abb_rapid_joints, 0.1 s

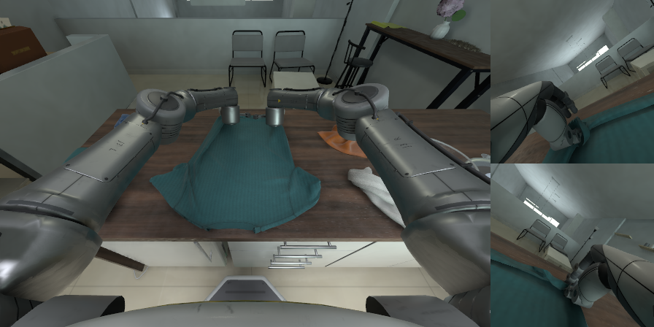R joints 86 26 -100 47 -151 48 -81, 922 -164 877, 50 -15 -85, 82 -25 52, 0, tips 16 37 134, 25 50 134, 7 53 136, -11 52 132. L joints 87 16 -101 35 -146 47 -84, 933 106 880, 50 16 -85, -81 -25 -53, 31, tips 15 -29 133, 25 -76 135, 6 -76 135, -11 -77 131. Torso joints 682. Base. Head 0 49. Camera 135 -1 1378, 66 0 -75, 0 -100 0
T_ROB_R: MoveAbsJ [86.0,26.1,-100.1,47.4,-150.9,47.7,-80.8], vmax, fine, tool0;
T_ROB_R: g_MoveTo 0.0;
T_ROB_R: Set_thumb [16.4,37.0,133.8];
T_ROB_R: Set_index [25.1,50.3,134.4];
T_ROB_R: Set_middle [6.6,53.4,136.2];
T_ROB_R: Set_ring [-11.1,52.0,131.7];
T_ROB_L: MoveAbsJ [87.0,16.3,-101.1,35.2,-146.4,46.7,-83.8], vmax, fine, tool0;
T_ROB_L: g_MoveTo 31.3;
T_ROB_L: Set_thumb [15.1,-28.8,132.6];
T_ROB_L: Set_index [25.2,-76.4,135.3];
T_ROB_L: Set_middle [6.2,-76.1,134.8];
T_ROB_L: Set_ring [-11.1,-77.0,131.1];
Set_torso [681.9];
Set_base [0.0,0.0,0.0];
Set_head [0.0,48.7];

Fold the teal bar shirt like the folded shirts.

T_ROB_R: MoveAbsJ [85.9,26.0,-100.1,47.1,-150.8,47.5,-80.9], vmax, fine, tool0;
T_ROB_R: Set_thumb [21.3,77.4,113.7];
T_ROB_R: Set_index [17.7,29.1,123.4];
T_ROB_R: Set_middle [5.1,38.9,127.8];
T_ROB_R: Set_ring [-11.1,51.8,131.6];
T_ROB_L: MoveAbsJ [86.6,16.0,-101.1,34.6,-146.6,46.4,-83.8], vmax, fine, tool0;
T_ROB_L: g_MoveTo 49.7;
T_ROB_L: Set_thumb [12.2,-10.0,134.5];
T_ROB_L: Set_index [25.3,-76.6,135.3];
T_ROB_L: Set_middle [6.1,-76.0,134.8];
T_ROB_L: Set_ring [-11.1,-76.5,131.8];
Set_base [-0.1,0.1,0.0];
Set_head [0.1,48.6];
